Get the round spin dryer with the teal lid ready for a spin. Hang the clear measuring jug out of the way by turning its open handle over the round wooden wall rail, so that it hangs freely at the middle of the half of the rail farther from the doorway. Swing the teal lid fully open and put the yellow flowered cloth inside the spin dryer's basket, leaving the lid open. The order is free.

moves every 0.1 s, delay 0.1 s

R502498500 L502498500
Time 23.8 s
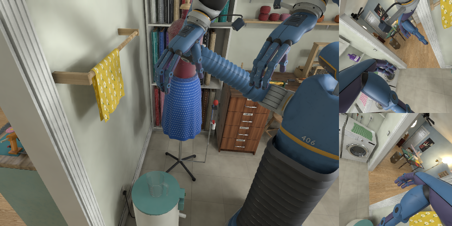C535 R512566384500600500422500438116t515473639i523611642m506611642r489611637e528579502 L568557375500600500578500562116t515527639i523389642m506389642r489389637e679540314

Rt500499500i500502499
Rt500493496i500509495m500505497r500502499
Rt500485491i500517489m500514492r500510495
Rt500481487i500517487m500515489r500512492
Rt500485487i500515488m500516487r500515489
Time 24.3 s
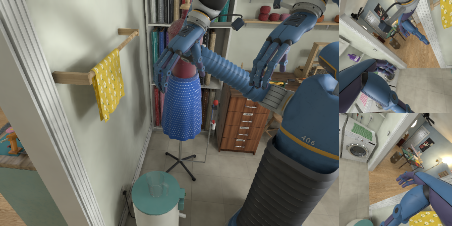C535 R512566384500600500422500438116t515461632i523624634m506621637r489618634e528579502 L568556375500600500578500562116t515527639i523389642m506389642r489389637e679540314

Rm500512490r500515488
Rr500510492
Rr500506495
hold
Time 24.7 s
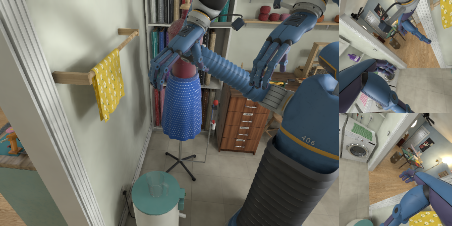C535 R512566384500600500422500438116t515451622i523635625m506635625r489634621e528579502 L568556375500600500578500562116t515527639i523389642m506389642r489389637e679540314

hold
R503499499
R504500498499500499500
R504501497
R504502496499499498500
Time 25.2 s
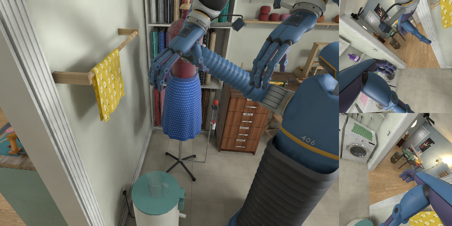C535 R512566383501600499422500438116t515451622i523635625m506635625r489636620e528579502 L568556375500600500578500562116t515527639i523389642m506389642r489389637e679540314

R506504494498499497500
R507505493497499496500
R507506492497499495500
R508507492497498495500
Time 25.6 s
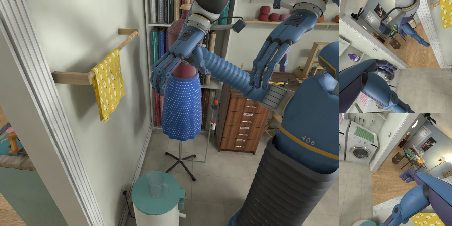C535 R514568381505600497422502437116t515451622i523635625m506635625r489636620e527581502 L568556375500600500578500562116t515527639i523389642m506389642r489389637e679540314

R510507491496498494500
R511508490495499493500e492516496
R511509490495499492500
R512510490495498491500
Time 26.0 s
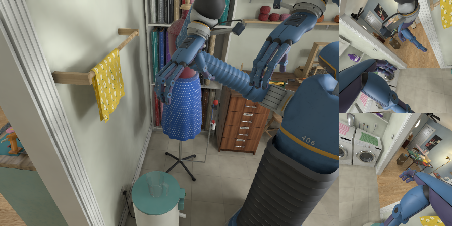C535 R517572377514599491424505435116t515451622i523635625m506635625r489636620e525585500 L568556375500600500578500562116t515527639i523389642m506389642r489389637e679540314

R513510489495498491500
R515510489495499490500
R516509489494499489500e492520495
R516510489494499487500e491524495
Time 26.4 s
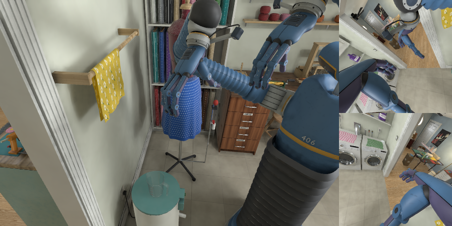C535 R523577372527595485427510433116t515451622i523635625m506635625r489636620e522591500 L568557375500600500578500562116t515527639i523389642m506389642r489389637e679540314

R517510489494498486500e491525495
R517508490494499486500e492524497
R518508491494499485500e492525497
R519507492494499484500e493525499 L503499500
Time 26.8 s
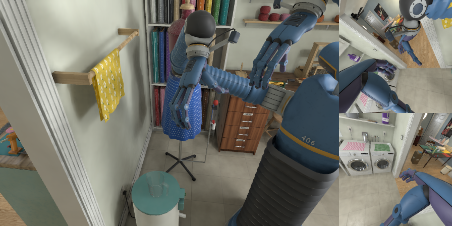C535 R530581367545586477431518430116t515451622i523635625m506635625r489636620e519600498 L568556375500600500578500562116t515527639i523389642m506389642r489389637e679540314

R519506492494499483500e493527499
R519505493494500482500e493529498
R519503495494500481500e493531499
R518502497494500480500e494531499
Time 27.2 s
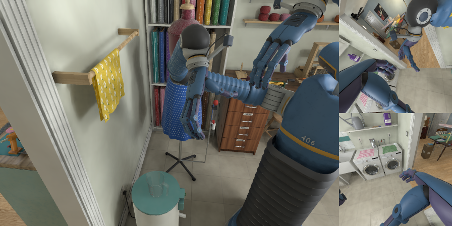C535 R539584364565571471437528428116t515451622i523635625m506635625r489636620e516610498 L568557375500600500578500562116t515527639i523389642m506389642r489389637e679540314

R517501498495500479500e495531501
R515500500496500478500e496531502
R514497501496500477500e496532501
R513497502496500476500e497534502
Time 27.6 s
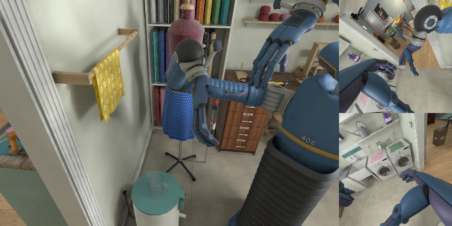C535 R546583363582546466447540425116t515451622i523635625m506635625r489636620e514622498 L568556375500600500578500562116t515527639i523389642m506389642r489389637e679540314

R512494504496500476500e498533502
R509495506497500475500e499536504
R507494508498500474500e500536505
R504492510499500474500e501535506
